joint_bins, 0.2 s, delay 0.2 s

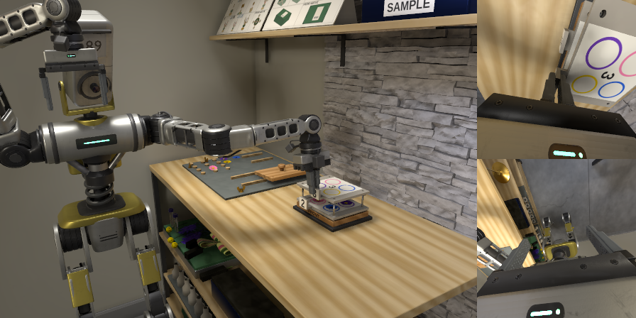R joints 157 13 -115 74 -27 105 -125, 337 -52 452, 0 0 -100, 0 -100 0, 110. L joints 91 13 86 71 -80 -92 98, 423 591 117, 16 0 -99, -1 100 0, 7. Torso joints 406. Base. Camera 1311 -124 571, -85 43 -29, 46 89 -4

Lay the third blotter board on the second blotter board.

128 128 128 128 128 128 128 255 125 128 131 128 130 131 127 0 128 128 128 128
